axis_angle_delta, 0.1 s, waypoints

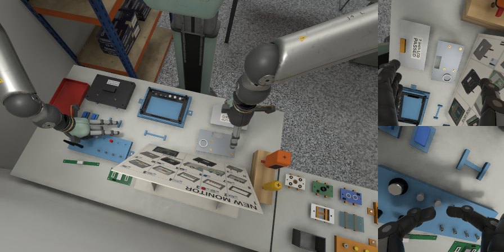R 522 -274 42, -8 14 -99, -49 85 16, 15, tips 0 -17 129, 23 103 129, 0 16 130, -23 103 129. L 383 260 186, -1 1 -100, 98 19 -1, 126, tips 0 76 145, 23 -74 147, 0 -74 147, -23 -74 147. Base. Camera 642 184 789, -33 -11 -94, -26 97 -2

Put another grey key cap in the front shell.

right position: 0.0 -0.2 -1.6; rotation: 0.16 -0.02 -0.99 0.8; gripper: 1.5; thumb: 0.0 0.1 0.0; index: 0.0 -0.1 0.1; middle: 0.0 0.0 0.1; ring: 0.0 -0.1 0.1
left position: 0.0 0.0 0.0
base: 0.1 0.0 0.0
